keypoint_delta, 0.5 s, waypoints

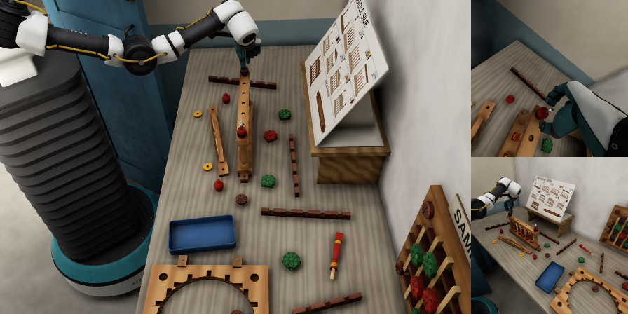R -20 816 1195, -1 100 0, 11 0 99, 40, tips 15 19 124, 24 74 125, 6 74 125, -10 41 66, -21 39 60. Base. Camera 1024, -5 73 68, 100 6 0

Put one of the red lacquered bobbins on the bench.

R499523500501499496502499505t500500500i500500500m500500500r500500500l500500500
